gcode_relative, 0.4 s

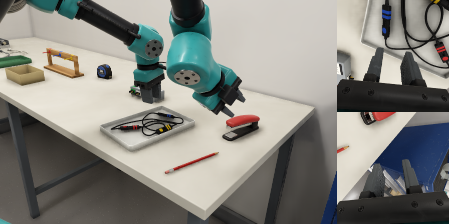R 558 -498 962, 67 -36 -65, 52 -40 76, 34. L 699 -206 882, 11 -5 -99, -98 16 -11, 34. Camera -87 -621 1214, 84 38 -40, 42 -91 2

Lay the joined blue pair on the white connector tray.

T2 G91 G1 X-47.9 Y43.3 Z58.7 A-4.9 B-8.5 C0.4 S33.8
